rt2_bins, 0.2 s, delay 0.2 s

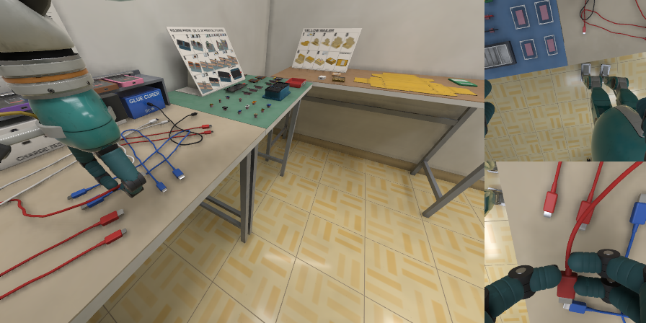R 421 -57 59, 0 0 -100, 98 22 0, 7, tips 0 -12 129, 12 10 129, -12 14 130. L 346 331 490, 0 0 -100, 0 -100 0, 126, tips 0 75 145, 12 -74 147, -12 -74 147. Base. Head -46 39. Camera 168 -61 253, 54 -56 -63, -72 -70 0

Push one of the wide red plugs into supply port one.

0 130 103 129 128 128 170 255 128 128 128 128 128 128 128 128 128 128 128 128 128 128 128 0 128 128 128 128 128 128 128 128 128 128 128 128 128 128
